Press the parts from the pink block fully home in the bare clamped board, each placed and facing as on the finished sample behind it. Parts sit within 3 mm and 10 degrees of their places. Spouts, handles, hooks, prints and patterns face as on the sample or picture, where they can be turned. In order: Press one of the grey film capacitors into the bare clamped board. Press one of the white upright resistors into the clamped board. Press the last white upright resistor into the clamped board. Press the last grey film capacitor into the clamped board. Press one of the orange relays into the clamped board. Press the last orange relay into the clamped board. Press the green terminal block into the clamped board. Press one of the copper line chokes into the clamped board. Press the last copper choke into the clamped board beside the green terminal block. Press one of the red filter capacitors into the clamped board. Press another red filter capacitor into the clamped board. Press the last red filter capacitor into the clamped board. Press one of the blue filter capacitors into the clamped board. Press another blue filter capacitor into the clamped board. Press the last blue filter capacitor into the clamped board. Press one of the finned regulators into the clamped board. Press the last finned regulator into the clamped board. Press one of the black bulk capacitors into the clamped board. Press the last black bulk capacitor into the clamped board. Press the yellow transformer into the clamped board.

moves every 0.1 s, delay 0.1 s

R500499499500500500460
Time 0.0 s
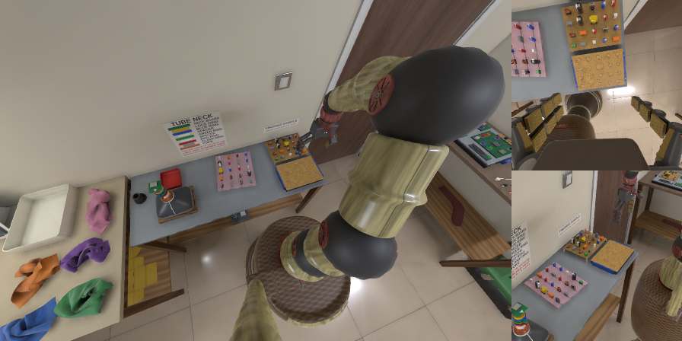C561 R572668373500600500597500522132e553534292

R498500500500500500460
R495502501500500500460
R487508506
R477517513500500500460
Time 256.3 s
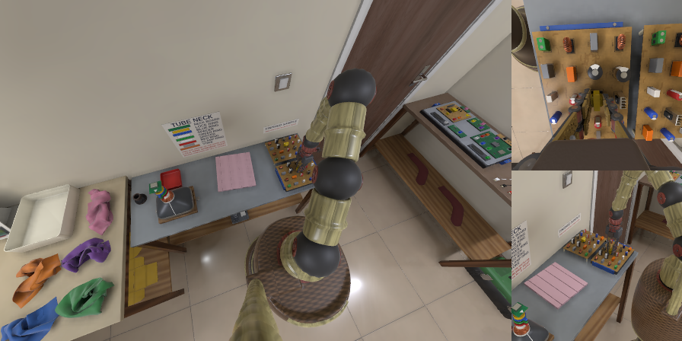C561 R573738387500600500468500595023e563571348

hold
hold
hold
hold
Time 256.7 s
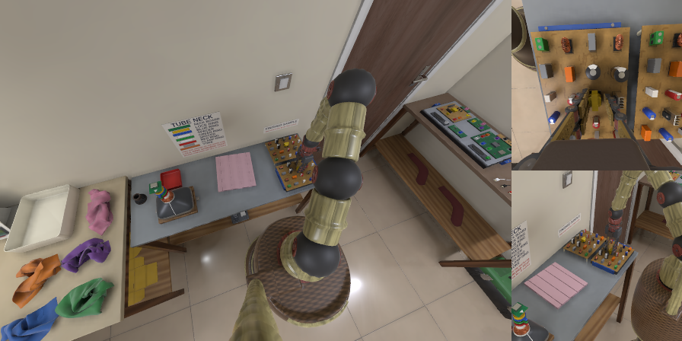C561 R573738387500600500468500595031e564571348

hold
R499497498
R499491497
R499479498
R500468499501500500540
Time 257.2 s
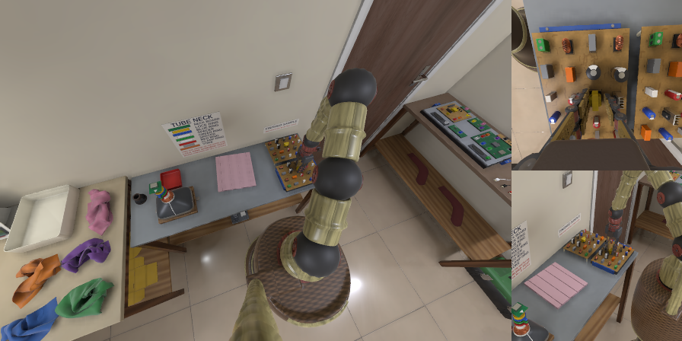C561 R572736387499600500468500595031e564570347

R500462499500500500540
R499461498500500500540
R499462499500500500540
R499465499500500500540
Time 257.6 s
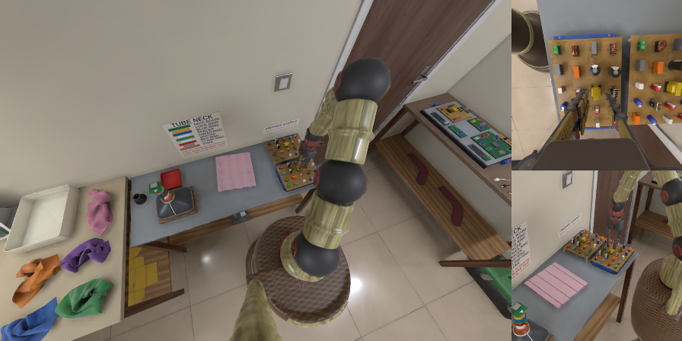C561 R573722387500600500468499595036e562560339

R500475499499500500540
R500486500499500500540
R500494500500500500540
R499497500500500500540
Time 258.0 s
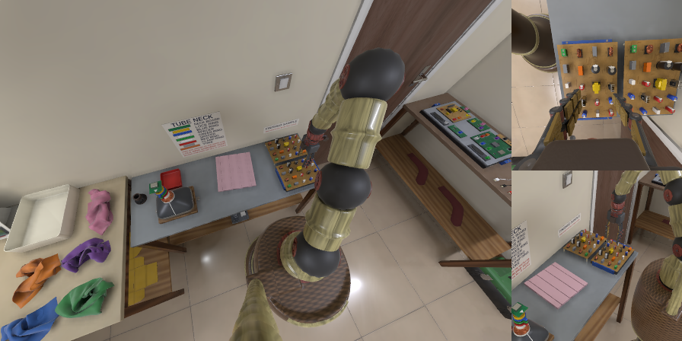C561 R573712387500600500468500595070e561553333

hold
hold
hold
hold
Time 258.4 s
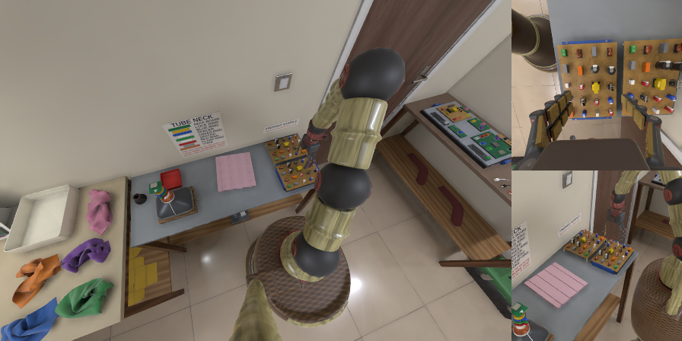C561 R572711387500600500468500595106e561553332

hold
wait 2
R500498498
hold
hold
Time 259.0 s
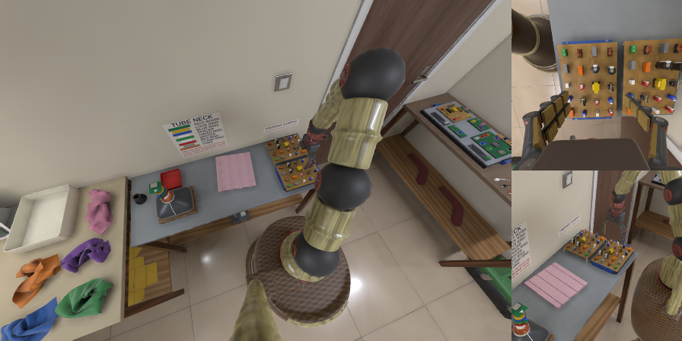C561 R573711387499600500468500595110e561553332

hold
hold
hold
hold
